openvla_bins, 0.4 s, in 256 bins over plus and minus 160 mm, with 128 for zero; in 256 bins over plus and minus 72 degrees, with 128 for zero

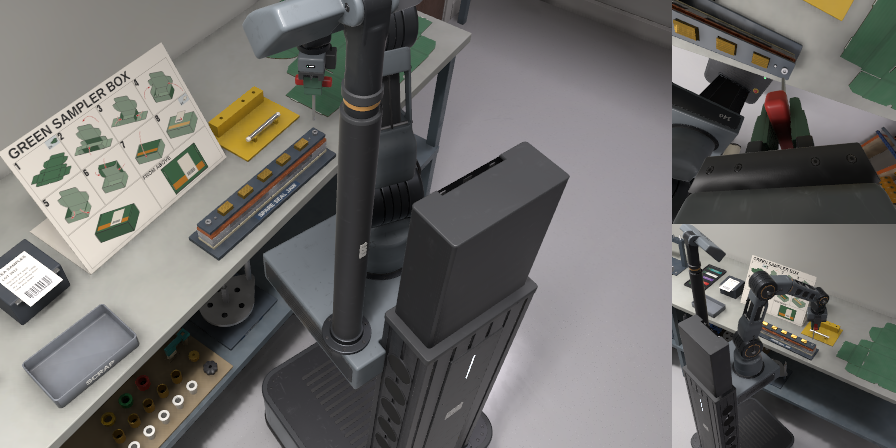R -48 -301 1482, -2 64 77, 9 -76 64, 17. Base. Camera 1168, 2 -63 -77

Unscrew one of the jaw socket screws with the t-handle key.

133 135 135 128 130 131 2 128 128 128
